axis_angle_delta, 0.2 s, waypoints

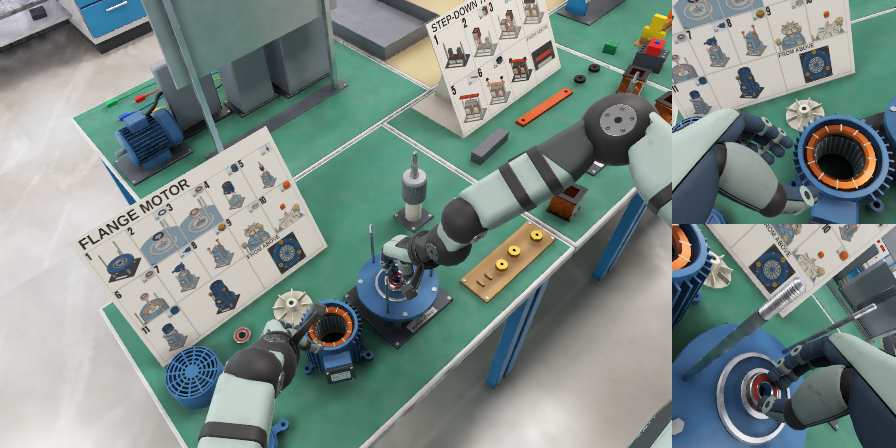R 564 -82 88, 0 2 -100, 100 0 0, 16, tips 12 25 105, 20 53 105, 6 54 105, -8 34 56. L 555 143 139, -11 -55 -83, -95 -18 25, 43, tips 13 -11 104, 18 -67 105, 3 -67 105, -10 -69 102. Base. Camera 179 297 902, 53 -35 -77, -64 -76 -10

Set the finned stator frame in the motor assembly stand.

right position: 0.0 0.1 1.5; gripper: 1.6; thumb: 0.0 0.0 0.0; index: 0.1 0.0 -0.1; middle: 0.0 -0.1 0.0; ring: 0.0 0.0 0.0
left position: 0.0 0.0 0.0; gripper: 4.4; thumb: 0.0 0.0 0.0; index: 0.0 0.0 0.0; middle: 0.0 0.0 0.0
base: 0.0 0.0 0.0
